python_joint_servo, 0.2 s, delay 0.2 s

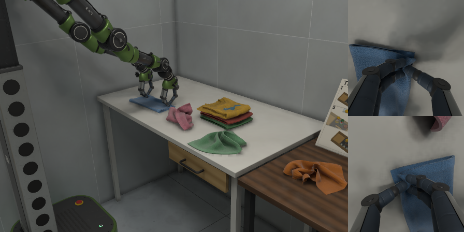R joints -10 34 30 -11 -30 -157, 661 -114 804, -9 6 -99, -99 6 9, 0, tips 0 -6 142, 12 8 145, -12 8 145. L joints -12 35 30 -14 -31 -151, 657 97 803, -9 -7 -99, 99 9 -10, 0, tips 0 5 141, 12 -8 144, -12 -8 145. Torso joints 760. Base. Camera -423 -1563 1479, 56 73 -38, 78 -63 -5
right.servo_j([-0.183, 0.602, 0.527, -0.186, -0.532, -2.747])
right.gripper.move(0.000)
right.move_thumb(0.000, -0.006, 0.142)
right.move_index(0.012, 0.008, 0.145)
right.move_middle(-0.012, 0.008, 0.145)
left.servo_j([-0.216, 0.606, 0.517, -0.251, -0.541, -2.638])
left.gripper.move(0.000)
left.move_thumb(0.000, 0.005, 0.141)
left.move_index(0.012, -0.008, 0.144)
left.move_middle(-0.012, -0.008, 0.145)
torso.move(0.760)
base.move(0.000, 0.000, 0.000)

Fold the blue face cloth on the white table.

right.servo_j([-0.177, 0.638, 0.445, -0.193, -0.487, -2.741])
right.move_thumb(0.000, 0.007, 0.136)
right.move_index(0.012, -0.003, 0.140)
right.move_middle(-0.012, -0.003, 0.140)
left.servo_j([-0.213, 0.638, 0.446, -0.269, -0.499, -2.620])
left.move_thumb(0.000, -0.006, 0.135)
left.move_index(0.012, 0.003, 0.140)
left.move_middle(-0.012, 0.004, 0.140)
